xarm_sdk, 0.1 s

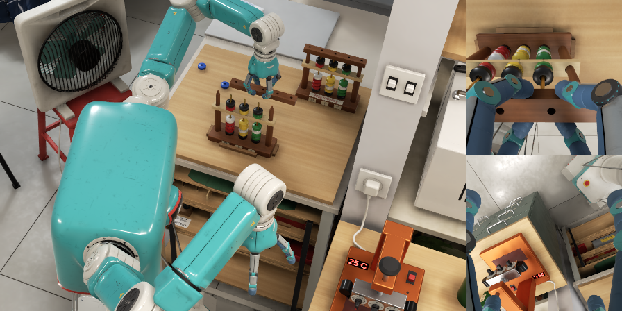R 349 -297 1197, 0 0 -100, 0 100 0, 126, tips 0 -73 123, 72 0 123, 0 72 123, -72 0 123. L 354 383 994, -1 0 -100, 89 45 -1, 32, tips 0 22 122, 22 0 123, 0 -23 122, -23 0 123. Base. Camera 321 -1029 2349, -2 65 -76, 100 6 3
right.set_servo_cartesian([348.9, -296.6, 1197.1, -180.0, 0.0, 180.0])
right.set_gripper_position(850)
right.move_thumb(0.0, -72.6, 123.2)
right.move_index(72.4, 0.0, 123.3)
right.move_middle(0.0, 72.4, 123.3)
right.move_ring(-72.4, 0.0, 123.3)
left.set_servo_cartesian([354.2, 382.7, 993.5, -179.5, -0.4, 116.9])
left.set_gripper_position(212)
left.move_thumb(0.0, 21.7, 122.4)
left.move_index(21.6, 0.0, 122.6)
left.move_middle(0.0, -23.2, 122.4)
left.move_ring(-23.0, 0.0, 122.6)
base.move(0.0, 0.0, 0.0)

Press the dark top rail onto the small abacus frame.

right.set_servo_cartesian([347.7, -296.6, 1197.6, -180.0, 0.1, 180.0])
left.set_servo_cartesian([353.1, 382.7, 994.1, -179.5, -0.3, 116.9])
left.set_gripper_position(113)
left.move_thumb(0.0, 7.0, 115.2)
left.move_index(-0.4, 0.0, 111.5)
left.move_middle(0.0, -1.6, 111.1)
left.move_ring(-0.6, 0.0, 111.3)
base.move(-36.8, 0.0, 0.0)
